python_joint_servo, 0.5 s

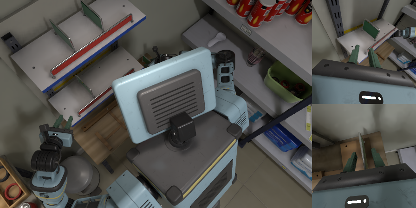R joints 80 59 -83 98 35 -45 60, 585 -354 68, 63 1 -78, 1 -100 0, 44. L joints 59 44 3 128 -96 85 -2, 471 238 432, 57 -68 -45, -77 -64 -1, 28. Torso joints 445. Base. Camera 23 248 1417, 23 -30 -92, -70 -72 6
right.servo_j([1.390, 1.033, -1.456, 1.706, 0.616, -0.789, 1.039])
right.gripper.move(0.044)
left.servo_j([1.034, 0.768, 0.048, 2.225, -1.679, 1.484, -0.029])
left.gripper.move(0.028)
torso.move(0.445)
base.move(0.000, 0.000, 0.000)

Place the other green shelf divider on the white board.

right.servo_j([1.391, 1.030, -1.457, 1.704, 0.616, -0.797, 1.035])
right.gripper.move(0.000)
